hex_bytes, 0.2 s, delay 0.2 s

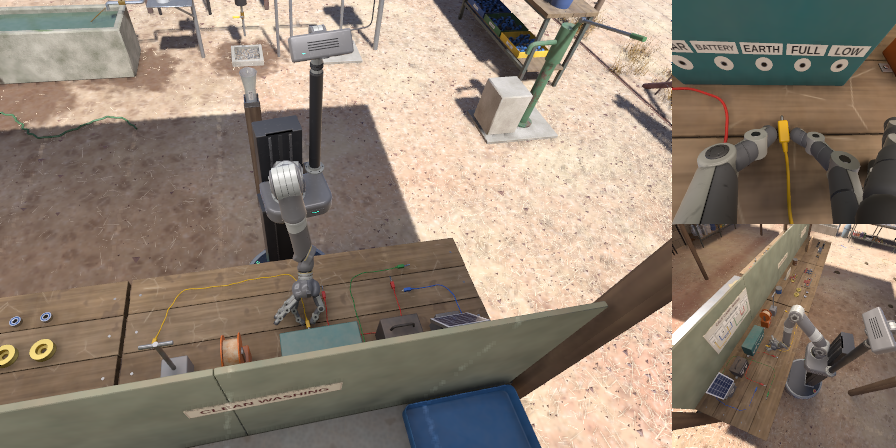R -30 1531 700, 7 72 -69, -99 -2 -13, 17, tips 0 -22 176, 30 125 157, 0 19 179, -30 124 157. Camera 1554, 4 79 62, 100 -6 0

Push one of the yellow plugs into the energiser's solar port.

7FD800803800800800FFF80082C7D88007EC8148007A37C48007E9810
